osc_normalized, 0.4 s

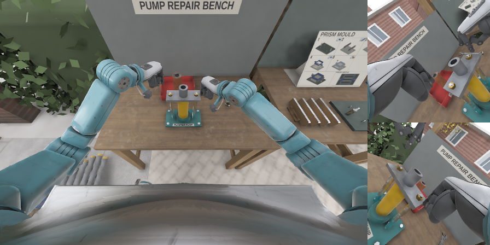R 541 -90 223, 32 17 -93, 82 44 37, 0, tips 21 44 80, 18 47 124, 6 44 75. L 546 97 286, 33 -18 -93, -82 43 -38, 0, tips 21 -44 80, 17 -48 125, 6 -44 74. Base. Head 0 58. Camera 112 0 650, 53 0 -85, 0 -100 0

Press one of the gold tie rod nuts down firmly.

[-0.036, 0.142, -0.018, 0.000, 0.000, 0.000, 1.00, 0.000, 0.000, 0.000, 0.000, 0.000, 0.000, 0.000, 0.000, 0.000, 0.000, 0.000, 0.000, 0.000, 0.000, 0.000, 1.00, 0.000, 0.000, 0.000, 0.000, 0.000, 0.000, 0.000, 0.000, 0.000, 0.000, -0.001, -0.001, 0.000, 0.000]
